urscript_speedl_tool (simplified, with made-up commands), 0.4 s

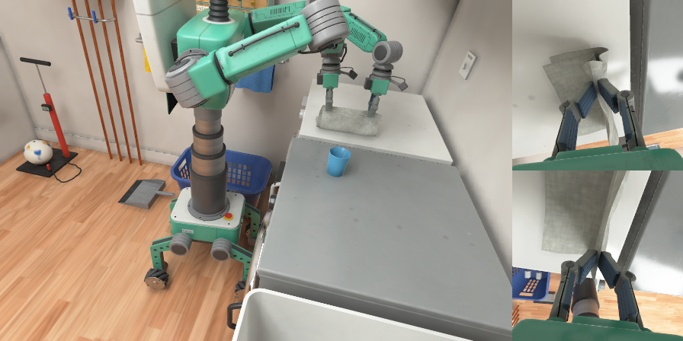R 310 515 1099, 13 98 -13, -17 -11 -98, 4. L 462 515 1071, 0 99 -11, -17 -11 -98, 4. Base. Camera 1455, 5 60 80, 100 -7 0

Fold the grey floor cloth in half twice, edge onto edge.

right: speedl(in_tool([-0.006, -0.114, 0.030, -0.21, -0.01, -0.02]), a=5)
right: rq_move(255)
left: speedl(in_tool([-0.003, -0.112, 0.032, -0.19, -0.01, 0.01]), a=5)
left: rq_move(255)
set_base([0.000, 0.000, 0.000])
